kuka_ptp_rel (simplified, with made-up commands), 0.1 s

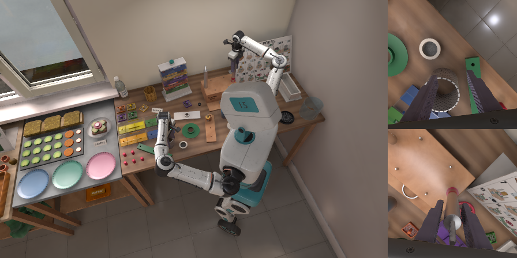R joints 2 109 2 77 -72 98 1, 351 -613 229, 0 0 -100, -22 -97 0, 36. L joints 106 16 -104 80 107 -84 66, 504 58 128, 0 0 -100, -10 100 0, 57. Torso joints 388. Base. Camera -25 606 1391, 29 -46 -84, -89 -46 -5

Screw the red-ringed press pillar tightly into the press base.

R: PTP_REL {A1 0.09, A2 -0.65, A3 0.63, A4 0.10, A5 -0.78, A6 0.42, A7 -11.10}
